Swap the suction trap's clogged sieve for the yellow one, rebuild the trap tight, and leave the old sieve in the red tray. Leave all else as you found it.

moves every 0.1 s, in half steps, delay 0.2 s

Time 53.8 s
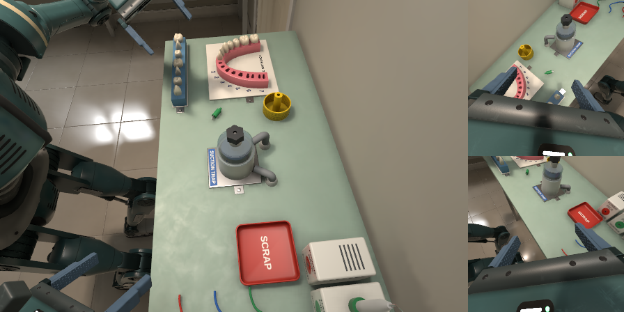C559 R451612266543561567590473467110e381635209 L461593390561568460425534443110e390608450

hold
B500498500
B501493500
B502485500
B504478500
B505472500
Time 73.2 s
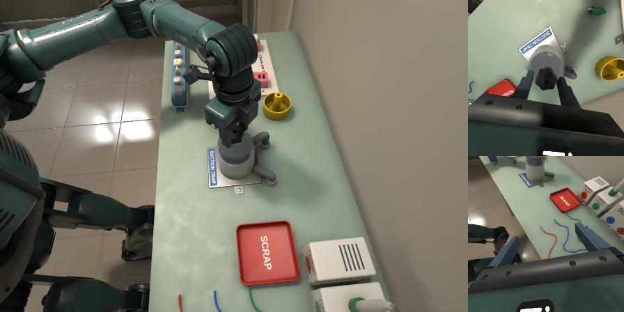C559 R459612236543561567590473467110e389635179 L497616334500600500562500578041e448578388

L500500500500492500490
L500500500500454500490
L500500500500412500500
L500498500500388500500
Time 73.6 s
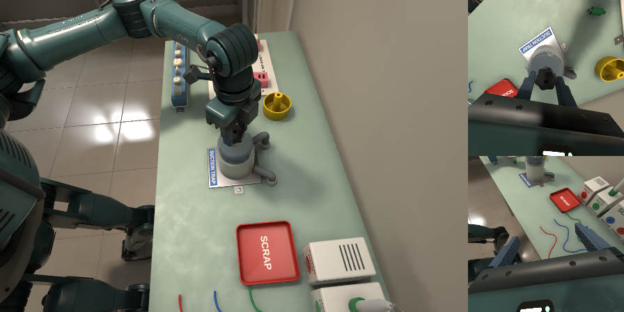C559 R459612236543561567590473467110e389635179 L497616334500600500558501581040e448578388

L498498500500382500500
L498498500500382498500
L498498498500384498500e500492500
L498498498500384500500
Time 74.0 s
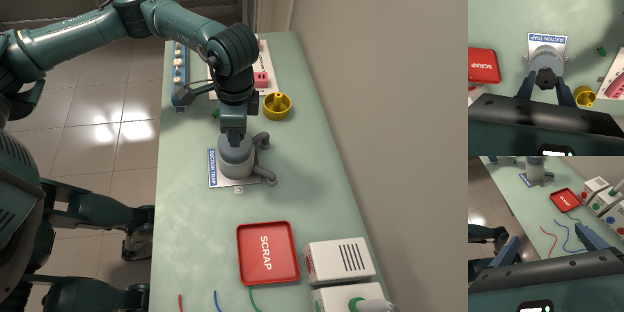C559 R459613236543561567590473467110e389635179 L497616334500600499484500599040e448578388

L500498498500382500500
L500498498500382500500
L500498498500384498500
L500498498500384498500
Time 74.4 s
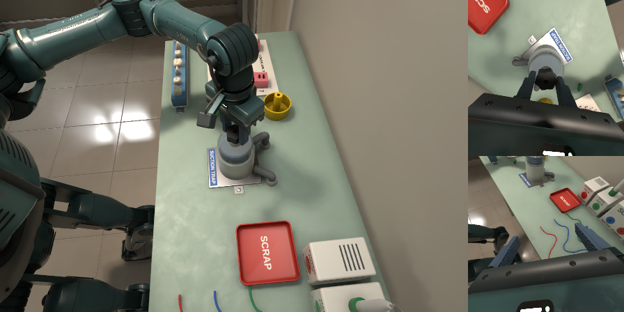C559 R459612236543561567590473467110e389635179 L497616335500600499416500554040e447577388

L500498498500384498500
L500498498500382498500
L500498496500382498500
L502498498500382498500
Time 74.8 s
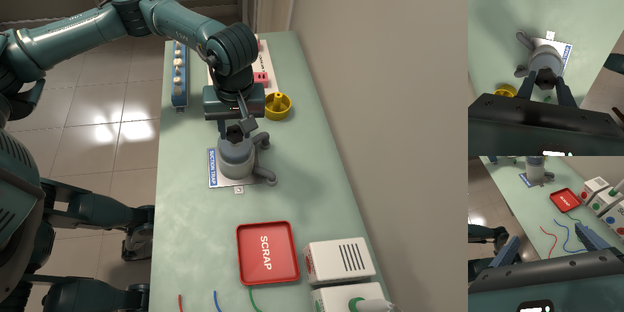C559 R459612236543561567590473467110e389635179 L497616335499600499403499475040e447577388

L502498498500384498500e498492502
L502498498500384498500
L502498498502382498500
L502498498502382498500
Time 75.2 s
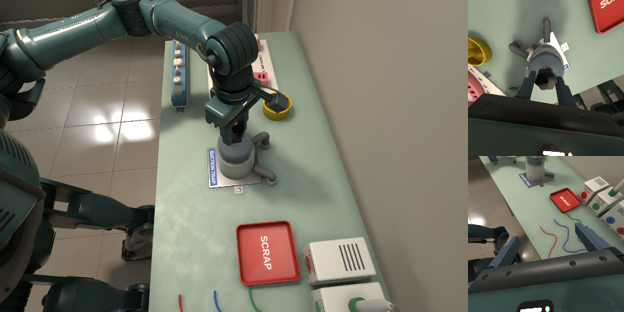C559 R459612236543561567590473467110e389635179 L497616334499600499463499407040e447576388

L502498498502382498500
L502498498502384498500
L502498500502384498500
L502498500502382498500
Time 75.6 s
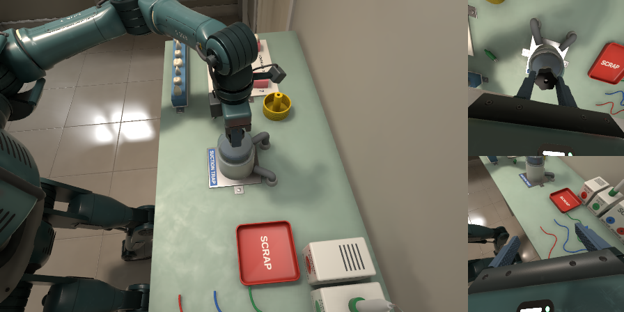C559 R459612236543561567590473467110e389635179 L497616334499600499545499411040e447576388

L502498500502382498500
L502498500502382500500
L502498500502384500500
L502498500502384500500e500490498
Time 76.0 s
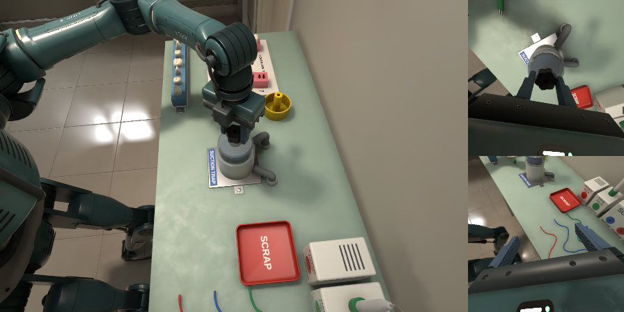C559 R459612236543561567590473467110e389635179 L497616334500600499596500473040e447576388

L500498500500390500510
L500498500500428500508
hold
hold
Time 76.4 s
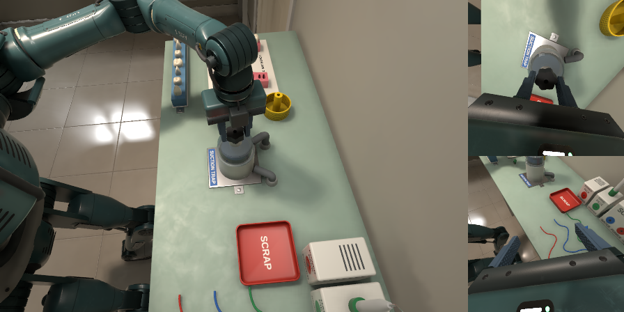C559 R459612236543561567590473467110e389635180 L497615334500600499592500540049e447574388

L500502500500500500500
hold
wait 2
L500500502500546500500
L500500502500592500500
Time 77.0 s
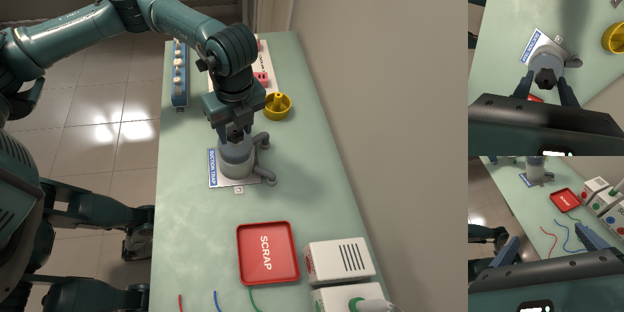C559 R459613236543561567590473467110e389635180 L497616334500600499591500542048e447574388

L500500500502616500500
L500500498502616500500
L500498498500616502500
L500500500500618502500
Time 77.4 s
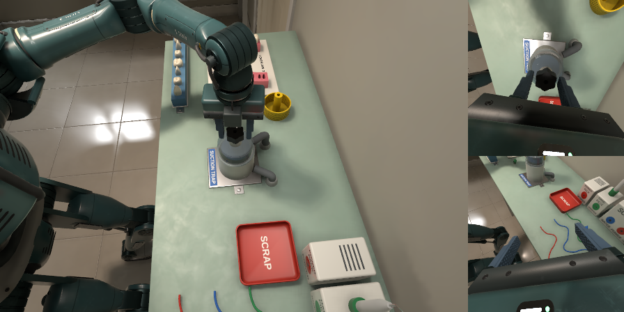C559 R459612236543561567590473467110e389635180 L497616334500600500597500474048e447575388

L500500500500618500500
L500500500500616500500
L500500500500616500500
L500500500500616500500
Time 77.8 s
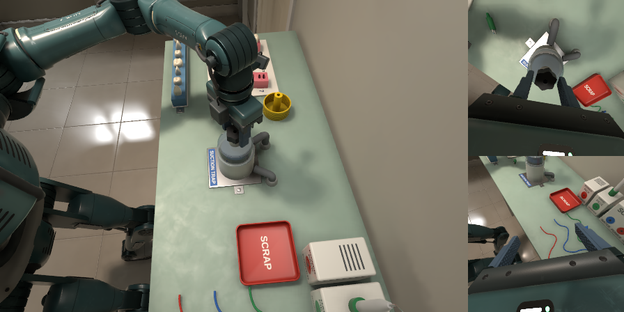C559 R459612236543561567590473467110e389635180 L497615334500600500545499411048e447575388

L500500500500618500500
L500500500500618500500
L500500500500616500500
L500500500500616500500
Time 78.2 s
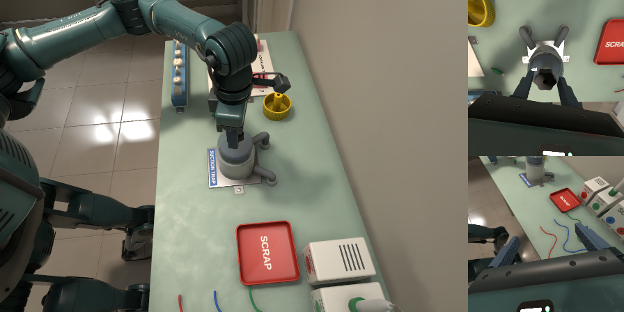C559 R459612236543561567590473467110e389635180 L497616334500600499455499411048e447576388

L500500500502616500500
L500500500502618500500
L500500500500618502500
L500500500500616502500
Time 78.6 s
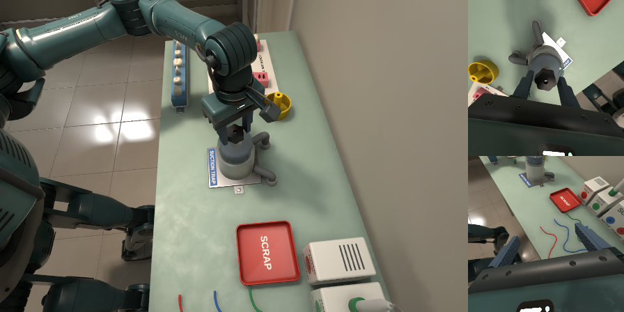C559 R459612236543561567590473467110e389635180 L497616334500600500407500464048e447576388

L500500500500616500500
L500500500500618500500
L500500500500618500500
L500500500500616502500
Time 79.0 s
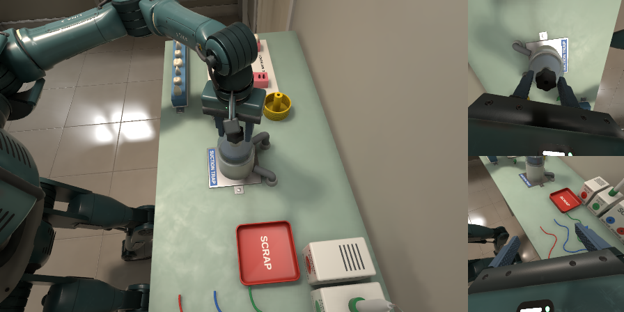C559 R459612236543561567590473467110e389635180 L497615334500600499411500545048e447577388

L500500500502616502500
L500500500500616500500
L500500500500618500500
L500500502500618500500
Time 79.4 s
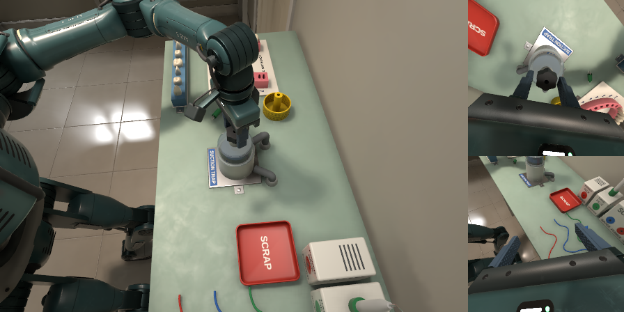C559 R459613236543561567590473467110e389635180 L497615334500600499483501599048e448577388

L500500500500616500500
L500500500500608500500
L500500500502570500500
L500500500502528500500
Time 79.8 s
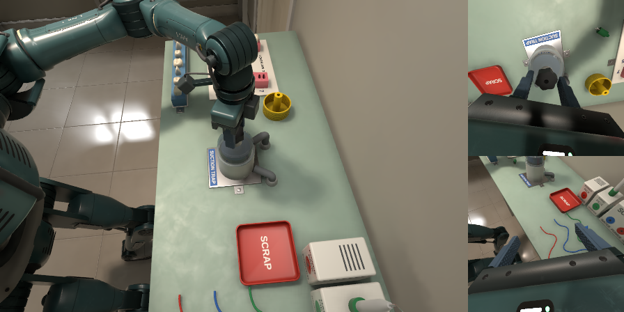C559 R459612236543561567590473467110e389635180 L497615334500600499552501586048e448577388

hold
L500500500500500500460
L500500500500500500460
L500500500500500500460
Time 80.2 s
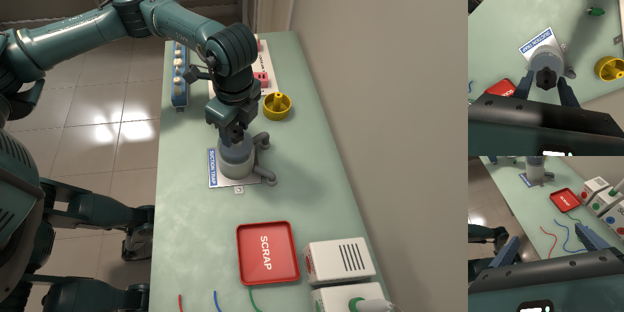C559 R459612236543561567590473467110e389635180 L497615334500600500562500578045e448577388

L500500500500500500490
L500500500500492500490
L500500500500454500490
L500500500498412500500
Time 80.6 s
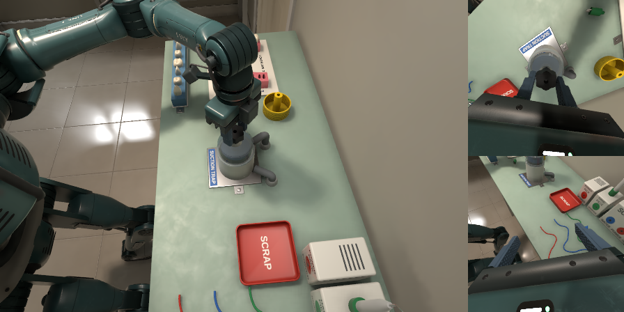C559 R459612236543561567590473467110e389635180 L497615334500600500561500579040e448577388

L500500500498388500500
L500500500500382500500
L500500498498382500500
L500500498498384498500
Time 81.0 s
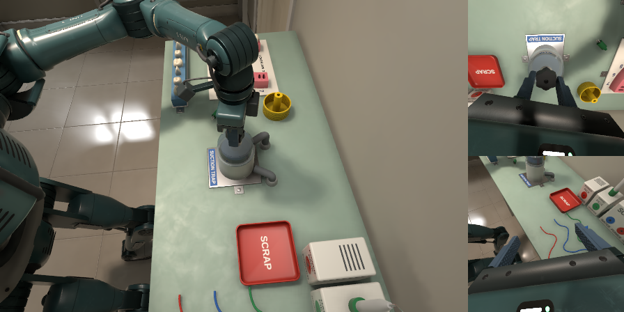C559 R459612236543561567590473467110e389635180 L497615334499600500494500600040e448577388

L500500498500384498500e500492500
L500500498500384498500
L500500498498382498500
L500500498500382498500
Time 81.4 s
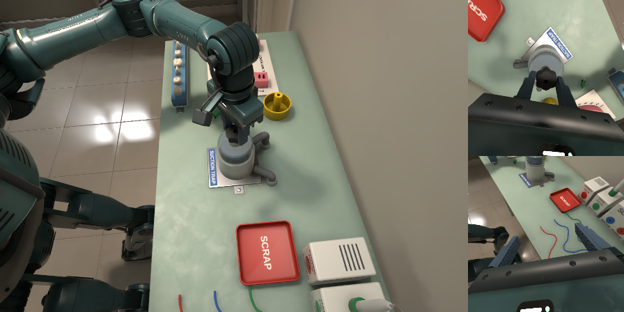C559 R459612236543561567590473467110e389635180 L497615335499600500422500563040e448576388

L500500498500384498500
L500500498500384498500
L500500498500382496500
L502500498500382496500
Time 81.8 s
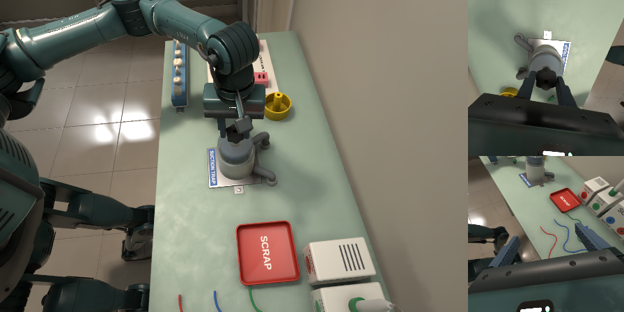C559 R459612236543561567590473467110e389635180 L497615335499600499401499484040e448577388

L502500498500384498500
L502500498502384498500
L502500498502382498500e498492502
L502500498502382498500
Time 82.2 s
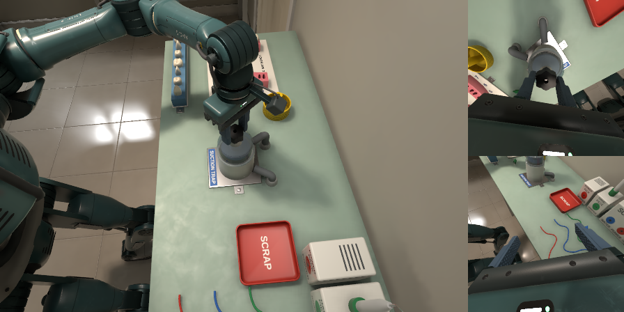C559 R459612236543561567590473467110e389635180 L497615334499600499445498416040e447577388

L502500498502382498500
L502500498502384498500
L502500500502384498500
L502500500504382498500
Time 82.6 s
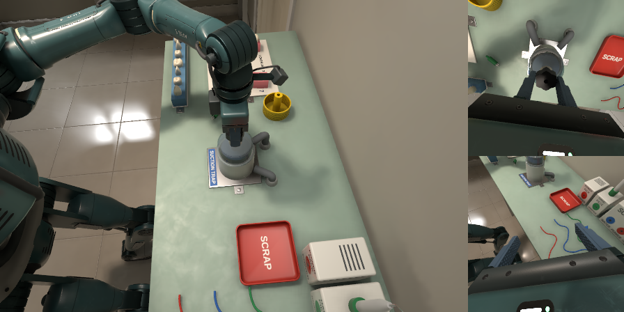C559 R459612236543561567590473467110e388635180 L497615334500600498535498406040e447576388

L502500500502382500500
L502500500502382500500
L502500500502382500500
L502500500500384500500e500490498
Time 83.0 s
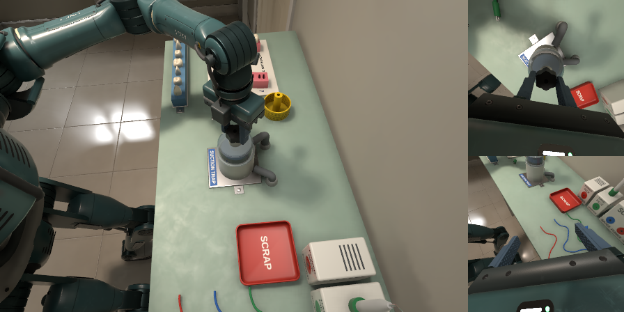C559 R459612236543561567590473467110e388635180 L497615334500600499593500464040e447575388

L502500500500384500500
L500500500500390500510
L500500500500428500508
hold
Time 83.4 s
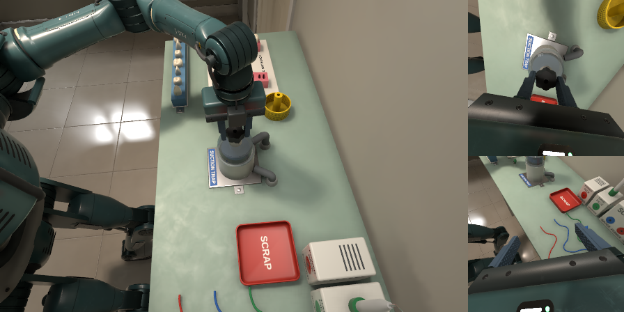C559 R459612236543561567590473467110e389635179 L497615334500600499594500533043e447574388

hold
L500500500500500500500
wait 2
L500500500500546500500
L500500500500590500500
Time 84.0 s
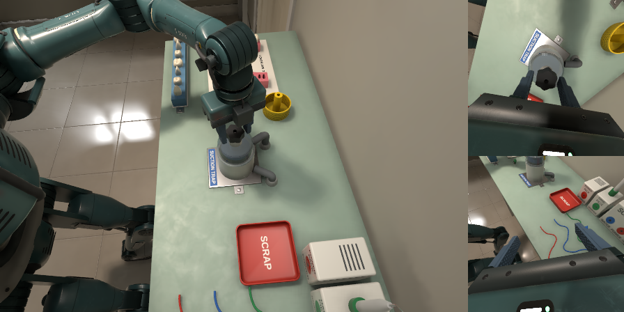C559 R459612236543561567590473467110e389635179 L497615334500600500589500545048e447574388

L500500500500612500500
L500500502502612500500
L500500502502614500500
L500500500500614502500
